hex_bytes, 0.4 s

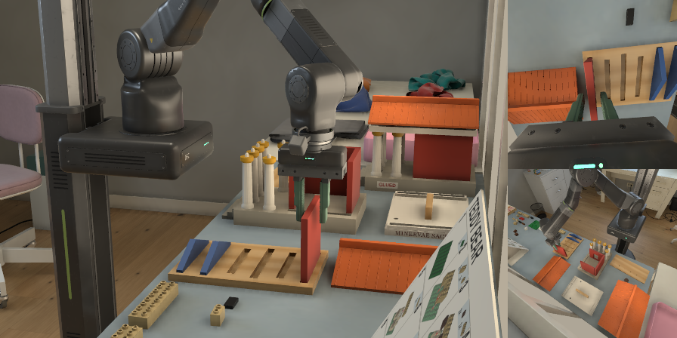R 96 409 1181, 0 100 0, -96 0 26, 30. Base. Camera 521, 0 27 96, 100 1 0

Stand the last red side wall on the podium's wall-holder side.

7FC7FE802800800800FFF800800800
